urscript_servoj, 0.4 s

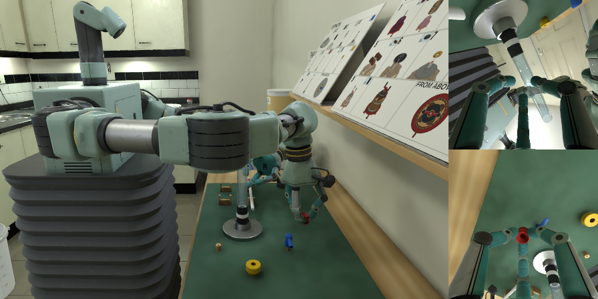R joints 93 28 -95 89 -125 100 30, 576 -139 964, 13 0 -99, -99 0 -13, 18, tips 0 -18 146, 14 8 146, -15 8 145. L joints 63 28 -67 73 -68 100 -24, 452 7 999, -54 -82 -20, 84 -54 -6, 31, tips 0 23 146, 20 -12 146, -21 -12 146. Torso joints 375. Base. Camera 407 -809 1324, -4 96 -27, 100 3 -2
servoj([1.6252, 0.4967, -1.6529, 1.5486, -2.1790, 1.7477, 0.5166]) # right
rq_move(222) # right
set_thumb([0.000, -0.018, 0.146]) # right
set_index([0.014, 0.008, 0.146]) # right
set_middle([-0.015, 0.008, 0.145]) # right
servoj([1.0958, 0.4806, -1.1756, 1.2800, -1.1912, 1.7430, -0.4254]) # left
rq_move(199) # left
set_thumb([0.000, 0.023, 0.146]) # left
set_index([0.020, -0.012, 0.146]) # left
set_middle([-0.021, -0.012, 0.146]) # left
set_torso([0.375])
set_base([0.000, 0.000, 0.0000])

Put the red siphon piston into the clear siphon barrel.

servoj([1.8263, 0.4568, -1.6014, 1.6944, -2.0907, 1.9412, 0.5991]) # right
rq_move(248) # right
set_thumb([0.000, -0.011, 0.143]) # right
set_index([0.005, 0.003, 0.141]) # right
set_middle([-0.006, 0.003, 0.141]) # right
servoj([1.2009, 0.6154, -1.2453, 1.5126, -1.3615, 1.5806, -0.0784]) # left
rq_move(214) # left
set_thumb([0.000, 0.021, 0.145]) # left
set_index([0.017, -0.010, 0.145]) # left
set_middle([-0.017, -0.010, 0.146]) # left
set_base([0.000, 0.000, 0.0002])
